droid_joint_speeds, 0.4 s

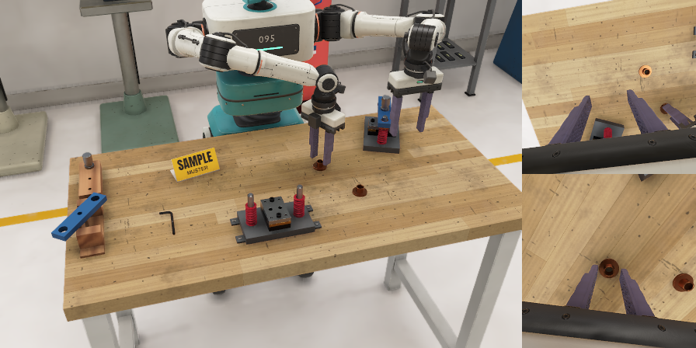R joints 106 -8 -110 85 -71 70 149, 375 107 38, 0 0 -100, 88 48 0, 42. L joints 101 48 -82 83 -84 106 -142, 510 300 188, 0 0 -100, 2 -100 0, 68. Torso joints 371. Base. Camera 1651 -368 976, -78 18 -59, 23 97 -1

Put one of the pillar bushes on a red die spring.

[-0.06, -0.02, -0.06, -0.01, -0.05, -0.06, 0.01, 0.67, 0.00, 0.00, 0.00, 0.00, 0.00, 0.00, 0.00, 0.47, 0.000, 0.000, 0.000, 0.000]
